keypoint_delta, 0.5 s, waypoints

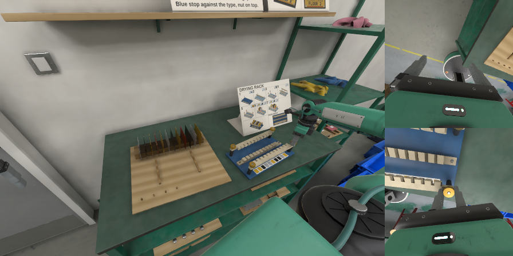R 535 540 567, -1 100 0, 69 0 72, 27. L -509 361 186, 0 100 0, 85 0 53, 110. Base. Head -32 38. Camera 625, 0 62 78, 100 0 0

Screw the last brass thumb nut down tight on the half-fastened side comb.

R500500501497501541500501456 L500500500499500500499501500 B500500500
